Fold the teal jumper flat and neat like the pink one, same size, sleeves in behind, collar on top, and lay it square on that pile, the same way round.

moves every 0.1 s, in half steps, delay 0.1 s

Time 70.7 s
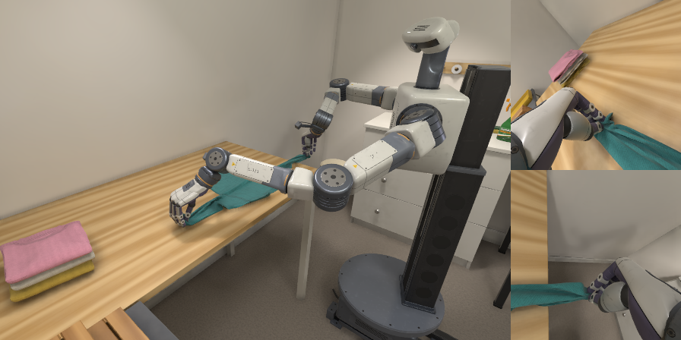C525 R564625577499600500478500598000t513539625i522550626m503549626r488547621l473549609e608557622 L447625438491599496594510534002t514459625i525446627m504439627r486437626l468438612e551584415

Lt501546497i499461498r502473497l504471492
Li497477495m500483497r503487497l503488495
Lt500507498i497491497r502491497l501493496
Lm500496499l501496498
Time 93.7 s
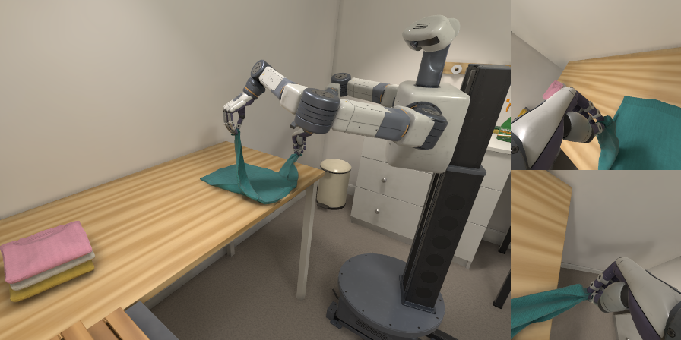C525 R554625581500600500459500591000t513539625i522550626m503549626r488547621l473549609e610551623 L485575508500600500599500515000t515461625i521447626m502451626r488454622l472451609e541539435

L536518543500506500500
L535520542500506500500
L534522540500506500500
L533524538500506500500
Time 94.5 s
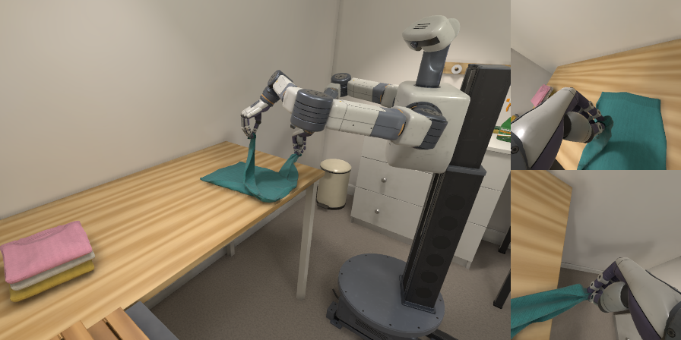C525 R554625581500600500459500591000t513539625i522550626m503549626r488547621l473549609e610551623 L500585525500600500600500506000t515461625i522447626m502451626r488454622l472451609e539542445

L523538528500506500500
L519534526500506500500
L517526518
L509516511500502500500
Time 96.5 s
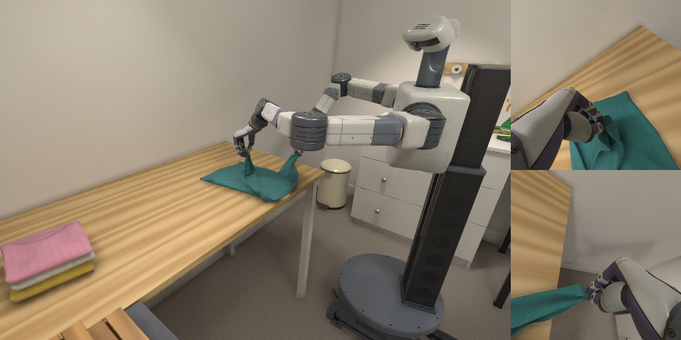C525 R554625581500600500459500591000t513539625i522550626m503549626r488547621l473549609e610551623 L490609533500600500584500445000t516460624i522447626m502451626r488454622l472451609e538556441

L469534508503532501500
L472536509500530500500
L472536509500528500500
L472534509500528500500
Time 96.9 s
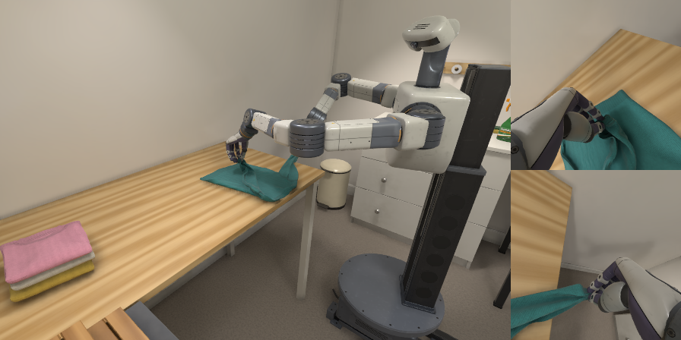C525 R554625581500600500459500591000t513539625i522550626m503549626r488547621l473549609e610551623 L484617535500600500569500428000t516460624i522447626m502451626r488454622l472451609e538562444

L476532507500526500500
L478530507501522502500
L484524508501516502500e500512522
L487518506500512500500
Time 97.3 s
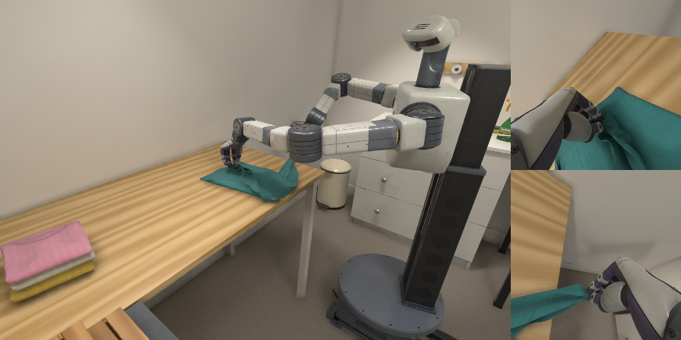C525 R554625581500600500459500591000t513539625i522550626m503549626r488547621l473549609e610551623 L479623537500600500557500418000t516460624i522446626m502451626r488454622l472451609e538566449

L494508502500508500500
L497504499
hold
hold
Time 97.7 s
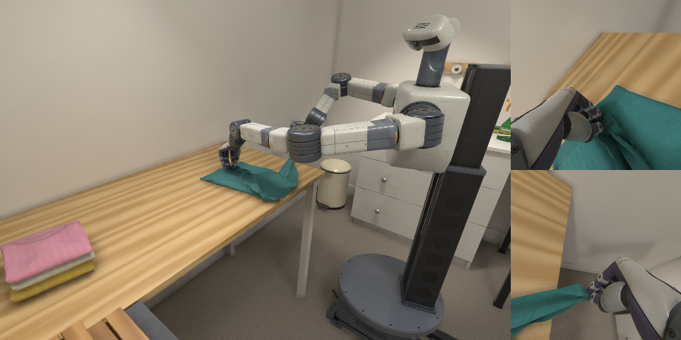C525 R554625581500600500459500591000t513539625i522550626m503549626r488547621l473549609e610551623 L478624537500600500554500416000t516460624i522446626m502451626r488454622l472451609e538567450

hold
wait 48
L496502498500496500500
L492504498498494501500
L489504498498494501500
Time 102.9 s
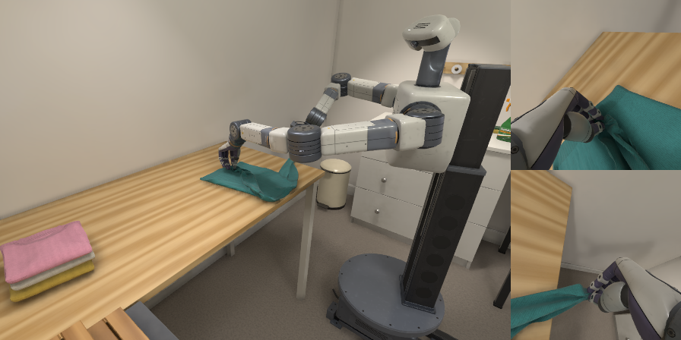C525 R554625581500600500459500591000t513539625i522550626m503549626r488547621l473549609e610550623 L477625537500600500556500417000t516460624i522446626m502451626r488454622l472451609e538567450

L491502497500494500500
L493502497
L497502499500498500500
hold
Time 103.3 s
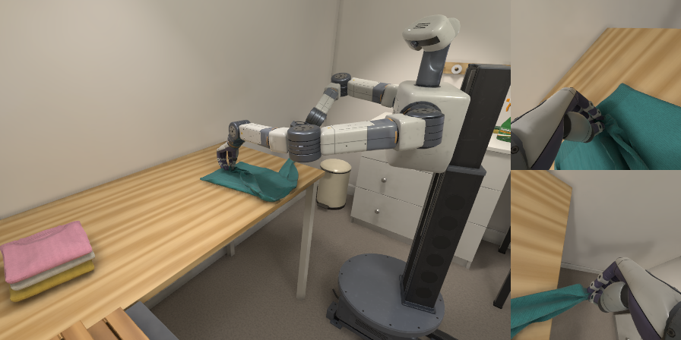C525 R554625581500600500459500591000t513539625i522550626m503549626r488547621l473549609e610550623 L476625536500600500558500419000t516460624i522446626m502451626r488454622l472451609e538567451

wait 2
Lr500499500
Lt502476488i498513494m503505496r500496500l499495501
Lt500497497i499495500m502492499r498486501l499488501
Lt499513500i500486500m500483500r499480501l499480501
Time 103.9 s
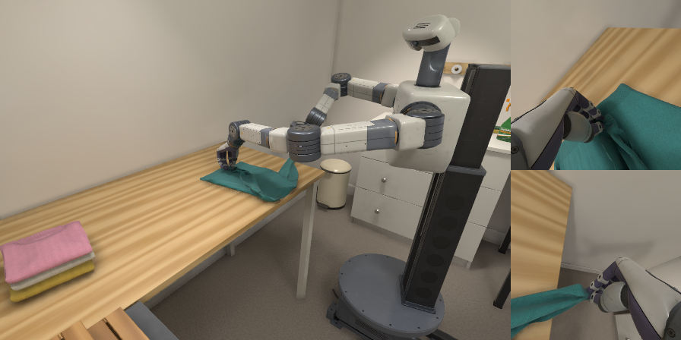C525 R554625581500600500459500591000t513539625i522550626m503549626r488547621l473549609e610550623 L476625537500600500558500419000t516460624i521445626m503450626r488451621l472448610e538567451

Lt499517501i501484500m501485500r500484501l501487500
Lt499517501i500489499m501487499r501492499l501494499
Lt499507500i500497499m501495499r501496499l501496499
Lt500501500
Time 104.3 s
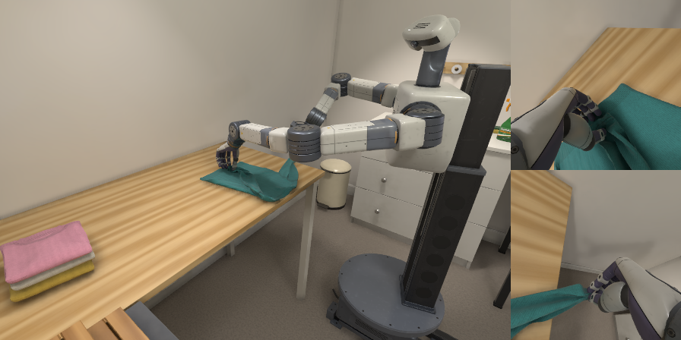C525 R554625581500600500459500591000t513539625i522550626m503549626r488547621l473549609e610550623 L476625537500600500558500419029t515475624i521430626m504432625r487433622l472433610e538567451

hold
Li500501500
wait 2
L500498500
L500496500
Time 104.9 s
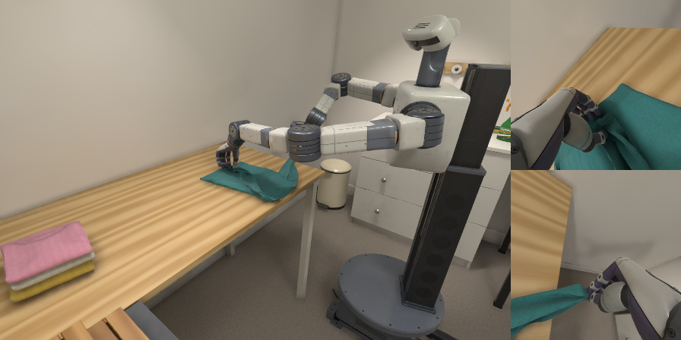C525 R554625581500600500459500591000t513539625i522550626m503549626r488547621l473549609e610550623 L476625537500600500558500419029t515475624i521432625m504431625r488431621l472430610e538567451

L500492500
L499484498
L499474498
L498464497
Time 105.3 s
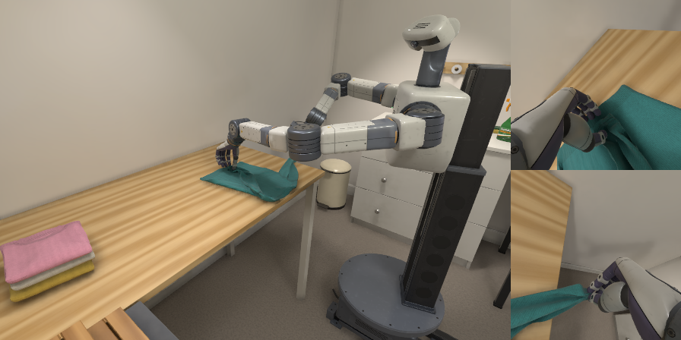C525 R554625581500600500459500591000t513539625i522550626m503549626r488547621l473549609e610550623 L476621536500600500558500419029t515475624i521432625m504431625r488431621l472430610e538565450

L496462493500498500500
L485470484500492500500
L473482474500484500500
L462490460500480500500
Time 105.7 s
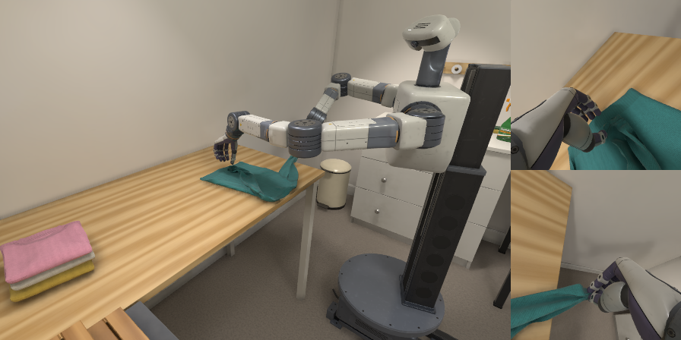C525 R554625581500600500459500591000t513539625i522550626m503549626r488547621l473549609e610550623 L473615533500600500563500423029t515475624i521432625m504431625r488431621l472430610e538562449

L451492451500480500500
L445494445500480500500e500490493
L446498447500480500500
L449504452498480501500
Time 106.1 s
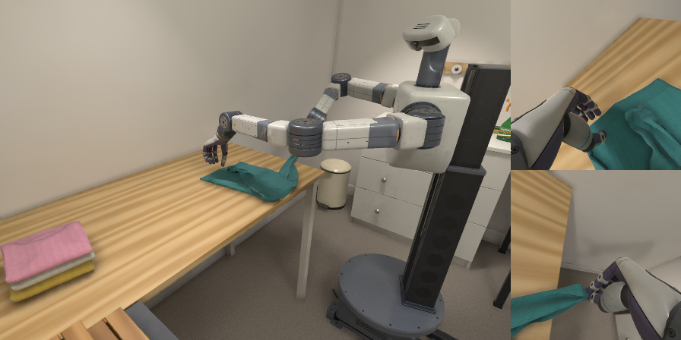C525 R554625581500600500459500591000t513539625i522550626m503549626r488547621l473549609e610551623 L462614522500600500574500433029t515475624i521432625m504431625r488431621l472430610e538561447

L456512459498480501500
L463524467500482500500
L468532473500484500500
L474532479500488500500
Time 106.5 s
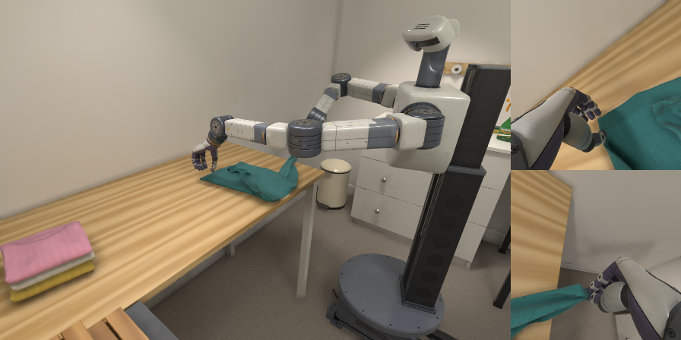C525 R554625581500600500459500591000t513539625i522550626m503549626r488547621l473549609e610551623 L453618514500600500583500444029t515475624i521432625m504431625r488431621l472430610e538563450

L482526483500490500500
L490514492
hold
hold
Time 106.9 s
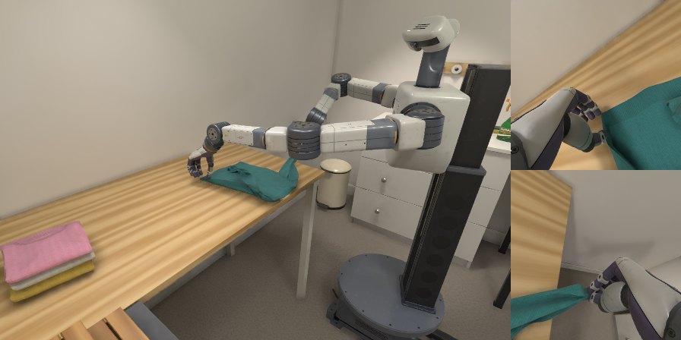C525 R554625581500600500459500591000t513539625i522550626m503549626r488547621l473549609e610551623 L451622512500600500585500448029t515475624i521432625m504431625r488431621l472430610e538565452

hold
hold
L502504499
L503514498
L502522496
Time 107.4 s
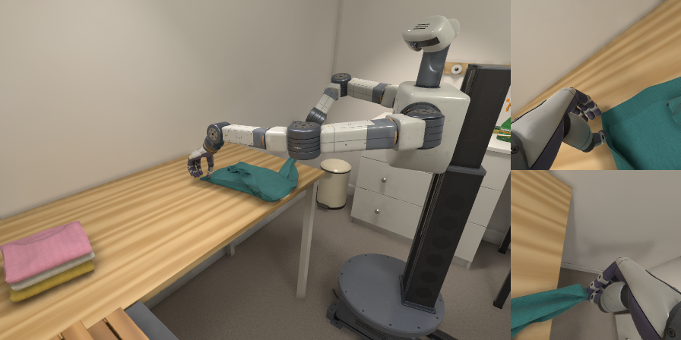C525 R554625581500600500459500591000t513539625i522550626m503549626r488547621l473549609e610551623 L451622512500600500585500447029t515475624i521432625m504431625r488431621l472430610e538566451

L501526497
L500520500
L499512503
L501510502
